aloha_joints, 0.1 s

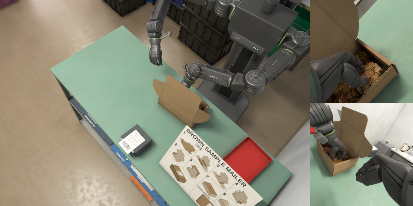R joints 80 87 -93 108 117 -37 -16, 468 -328 952, -3 36 -93, 91 40 13, 0, tips 13 35 104, 18 42 105, 3 41 104, -11 42 102, -23 44 92. L joints 80 -5 -102 75 51 -69 82, 511 -151 857, -10 1 -100, -98 18 10, 25, tips 13 -21 105, 18 -58 106, 3 -58 105, -10 -58 102, -23 -61 92. Torso joints 714. Base. Camera 1203 162 2084, -40 -27 -88, -63 78 4
[1.392, -0.088, -1.783, 1.316, 0.885, -1.204, 1.427, 0.31, 0.013, -0.021, 0.105, 0.018, -0.058, 0.106, 0.003, -0.058, 0.105, -0.010, -0.058, 0.102, -0.023, -0.061, 0.092, 1.393, 1.522, -1.617, 1.883, 2.036, -0.640, -0.271, 0.00, 0.013, 0.035, 0.104, 0.018, 0.042, 0.105, 0.003, 0.041, 0.104, -0.011, 0.042, 0.102, -0.023, 0.044, 0.092, 0.714, 0.000, 0.000, 0.000]

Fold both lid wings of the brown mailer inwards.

[1.432, -0.049, -1.689, 1.373, 0.914, -1.287, 1.374, 0.31, 0.012, -0.020, 0.105, 0.018, -0.059, 0.106, 0.003, -0.057, 0.105, -0.010, -0.058, 0.102, -0.023, -0.061, 0.092, 1.393, 1.523, -1.617, 1.884, 2.035, -0.640, -0.270, 0.00, 0.013, 0.038, 0.103, 0.018, 0.040, 0.105, 0.003, 0.041, 0.105, -0.011, 0.043, 0.102, -0.023, 0.044, 0.092, 0.714, 0.000, 0.000, 0.000]
